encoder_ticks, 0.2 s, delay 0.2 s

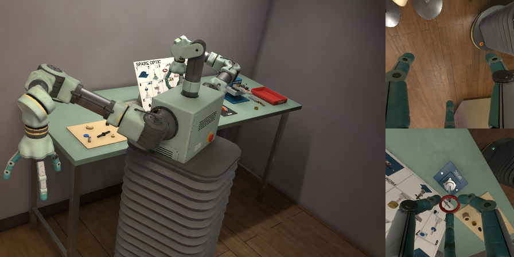R joints 120 86 -106 100 -132 129 60, 365 -543 187, 0 0 -100, 4 100 0, 38, tips 0 -28 146, 24 13 146, -23 13 147. L joints 108 19 70 111 28 119 95, 187 578 258, 0 0 -100, 0 -100 0, 142, tips 0 82 147, 71 -41 147, -71 -41 147. Torso joints 380. Base. Camera -564 1287 987, 35 -82 -45, -87 -46 18
3412,3026,843,3184,542,3521,2729,38,0,-28,146,24,13,146,-23,13,147,3277,2268,2840,3311,2372,3406,3128,142,0,82,147,71,-41,147,-71,-41,147,380,0,0,2048

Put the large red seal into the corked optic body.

3314,3045,818,3208,616,3337,2838,24,0,-23,145,18,9,144,-16,9,144,3277,2268,2840,3311,2372,3406,3128,142,0,82,147,71,-41,147,-71,-41,147,380,0,0,2048
